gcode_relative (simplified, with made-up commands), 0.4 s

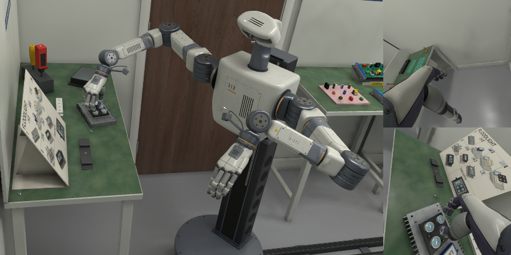R 335 -586 72, 0 -1 -100, 97 25 0, 32, tips 15 23 124, 24 71 125, 6 70 125, -10 40 66, -22 39 59. L 524 218 245, 0 0 -100, -100 0 0, 96, tips 15 12 123, 21 -106 124, 4 -106 125, -13 -107 122, -28 -104 102. Base. Camera 1523 749 1130, -70 -48 -53, -63 76 14

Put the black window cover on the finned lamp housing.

T1 G91 G1 X-33.8 Y-53.8 Z24.9 A0.3 B0.1 C-12.4 S96.0
T1 M100 (thumb) 0.5 -29.7 -1.0
T1 M100 (index) 0.1 28.3 -0.8
T1 M100 (middle) 0.1 31.3 0.3
